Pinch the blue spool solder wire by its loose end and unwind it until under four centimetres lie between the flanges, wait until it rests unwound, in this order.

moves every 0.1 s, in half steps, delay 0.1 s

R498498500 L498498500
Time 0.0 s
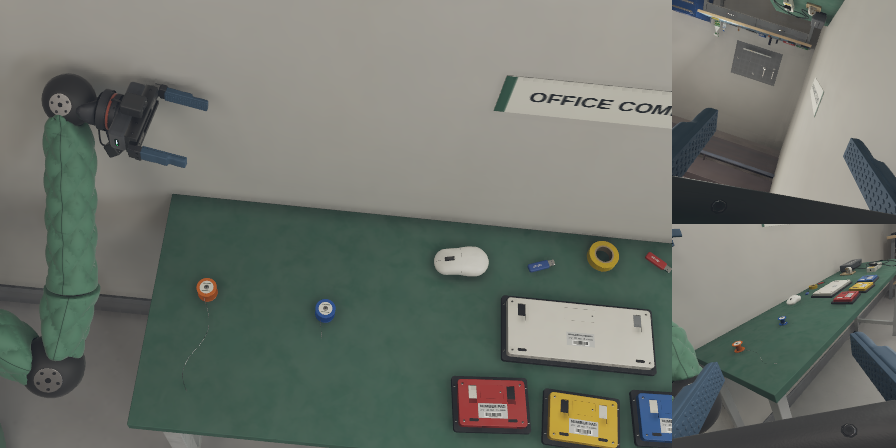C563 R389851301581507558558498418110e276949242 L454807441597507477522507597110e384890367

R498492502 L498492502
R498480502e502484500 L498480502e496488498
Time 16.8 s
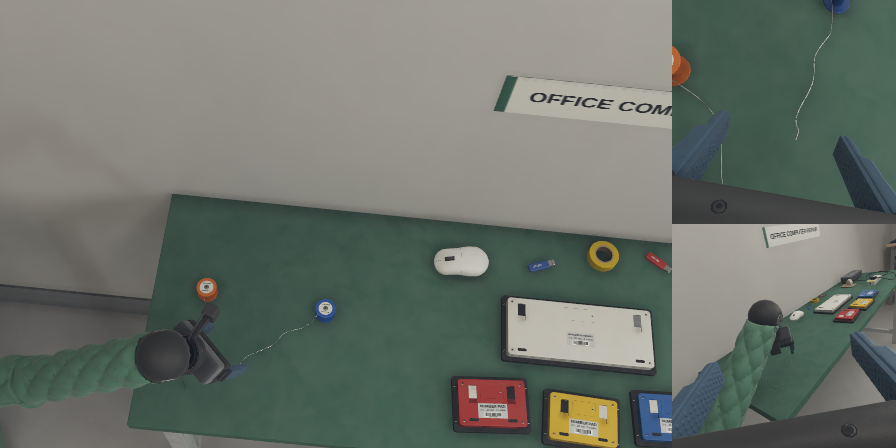C563 R389826301581507558558498418110e277924242 L464887375540585535565500424102e338911365

L475450481e511498515
L484474491502500498500
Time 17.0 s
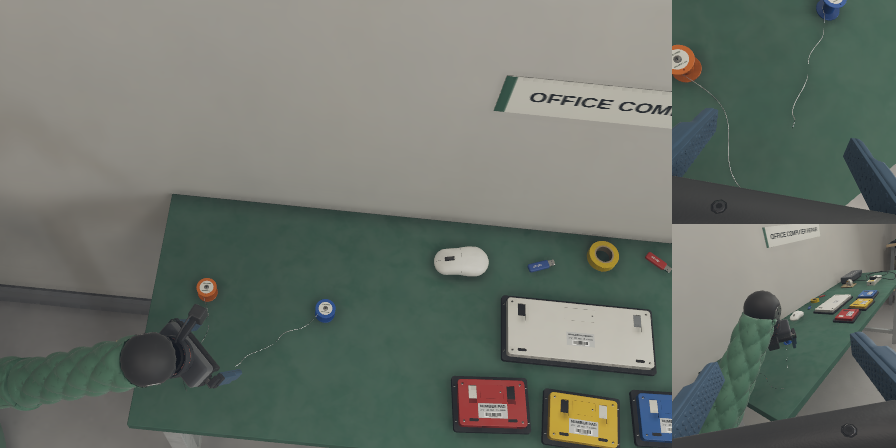C563 R389826301581507558558498418110e277924242 L461880372542583536565500424110e339911364

L492486498
hold
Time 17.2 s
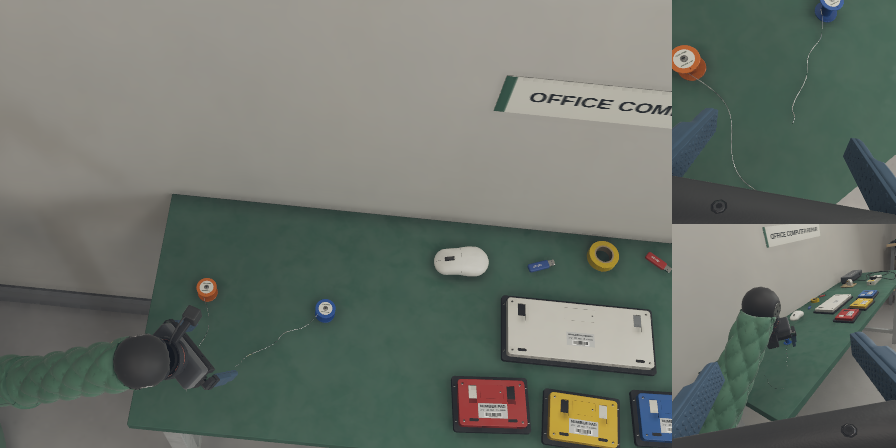C563 R389826301581507558558498418110e277924242 L460878371543583536565500424110e339911366

hold
hold
hold
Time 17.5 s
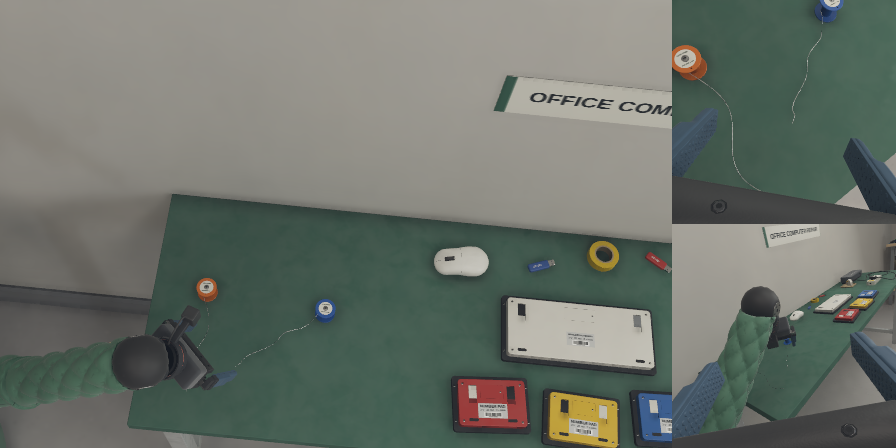C563 R389826301581507558558498418110e277924242 L460878371543583536565500424110e339911366

L500498502
L500500502
hold
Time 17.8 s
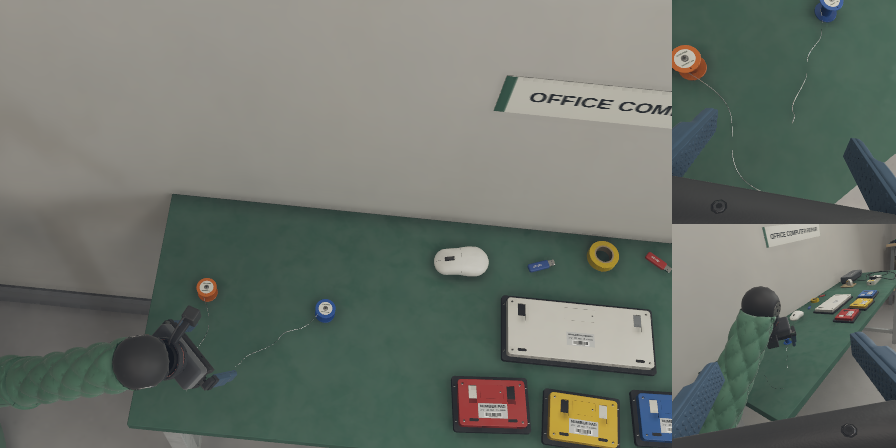C563 R389826301581507558558498418110e276924242 L460878371543583536565500424110e339911366

hold
hold
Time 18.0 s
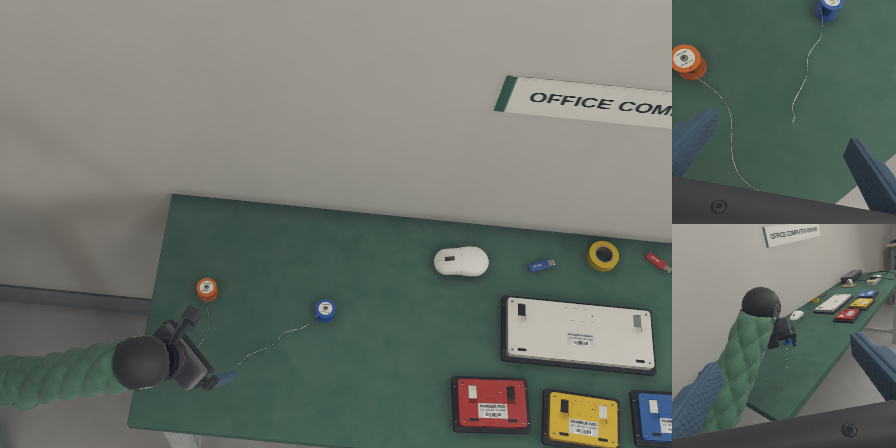C563 R389826301581507558558498418110e277924242 L460879371543583536565500424110e339911366

hold
hold
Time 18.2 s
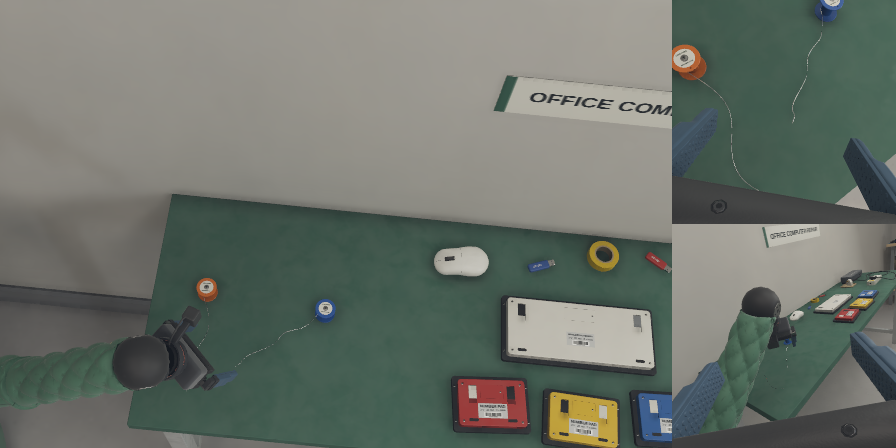C563 R389826301581507558558498418110e277924242 L460879371543583536565500424110e339911366

hold
hold
